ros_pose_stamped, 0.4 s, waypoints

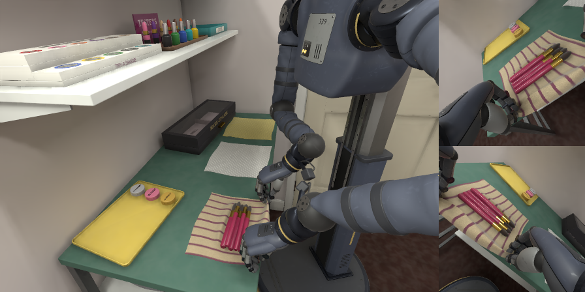R 259 94 488, 0 0 -100, 95 -32 0, 0, tips 16 48 124, 21 61 125, 4 55 125, -13 52 121, -28 54 109. L 351 284 487, 0 0 -100, -91 42 0, 0, tips 16 -42 121, 21 -55 125, 4 -56 124, -12 -52 122, -28 -54 109. Base. Camera 476 633 1021, -11 -86 -50, -99 16 -6
right_pose: {position: {x: 0.2587, y: 0.0937, z: 0.4883}, orientation: {x: 0.813, y: 0.582, z: 0.001, w: 0.001}}
right_gripper: {position: 0.0000}
right_thumb: {thumb_x: 0.0159, thumb_y: 0.0480, thumb_z: 0.1238}
right_index: {index_x: 0.0208, index_y: 0.0609, index_z: 0.1253}
right_middle: {middle_x: 0.0036, middle_y: 0.0551, middle_z: 0.1253}
right_ring: {ring_x: -0.0127, ring_y: 0.0522, ring_z: 0.1214}
right_little: {little_x: -0.0280, little_y: 0.0542, little_z: 0.1093}
left_pose: {position: {x: 0.3506, y: 0.2837, z: 0.4871}, orientation: {x: 0.537, y: -0.844, z: -0.001, w: 0.001}}
left_gripper: {position: 0.0000}
left_thumb: {thumb_x: 0.0155, thumb_y: -0.0419, thumb_z: 0.1215}
left_index: {index_x: 0.0213, index_y: -0.0547, index_z: 0.1249}
left_middle: {middle_x: 0.0044, middle_y: -0.0559, middle_z: 0.1236}
left_ring: {ring_x: -0.0124, ring_y: -0.0521, ring_z: 0.1218}
left_little: {little_x: -0.0279, little_y: -0.0541, little_z: 0.1090}
base: {forward: 0.0000, left: 0.0000, turn_left: 0.000}

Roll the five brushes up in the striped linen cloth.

right_pose: {position: {x: 0.2561, y: 0.0947, z: 0.4885}, orientation: {x: 0.813, y: 0.582, z: 0.000, w: 0.000}}
right_thumb: {thumb_x: 0.0176, thumb_y: 0.0661, thumb_z: 0.1162}
right_index: {index_x: 0.0202, index_y: 0.0507, index_z: 0.1220}
right_middle: {middle_x: 0.0048, middle_y: 0.0494, middle_z: 0.1230}
right_little: {little_x: -0.0280, little_y: 0.0543, little_z: 0.1093}
left_pose: {position: {x: 0.3473, y: 0.2851, z: 0.4869}, orientation: {x: 0.537, y: -0.844, z: -0.001, w: 0.001}}
left_thumb: {thumb_x: 0.0172, thumb_y: -0.0535, thumb_z: 0.1166}
left_index: {index_x: 0.0199, index_y: -0.0454, index_z: 0.1216}
left_middle: {middle_x: 0.0045, middle_y: -0.0547, middle_z: 0.1228}
left_ring: {ring_x: -0.0124, ring_y: -0.0527, ring_z: 0.1218}
left_little: {little_x: -0.0278, little_y: -0.0541, little_z: 0.1090}
base: {forward: 0.0001, left: 0.0000, turn_left: 0.000}
